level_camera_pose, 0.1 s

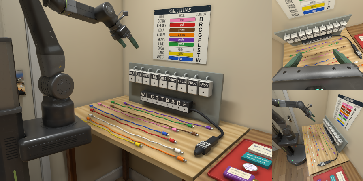R -33 58 1244, 54 74 39, 58 0 -81, 110. Base. Camera 501, 0 24 97, 100 -1 0
R492514561554574539558500419110 B500500500

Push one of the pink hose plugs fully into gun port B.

R494514558557571541558500419110
